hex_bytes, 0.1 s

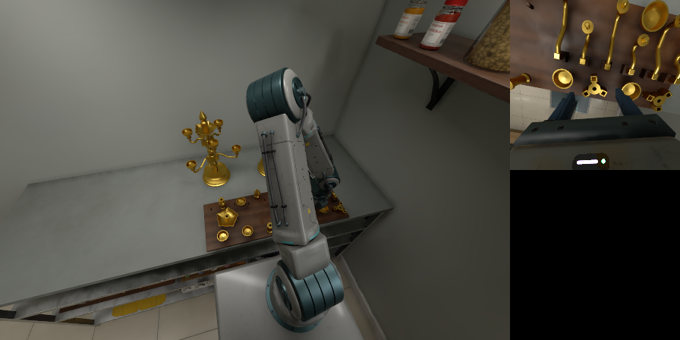R 230 698 401, -3 100 3, 86 1 51, 76. Base. Camera 783, 0 75 66, 100 0 0

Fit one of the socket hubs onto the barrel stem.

7DD7FD8538027EE8104EB800800800
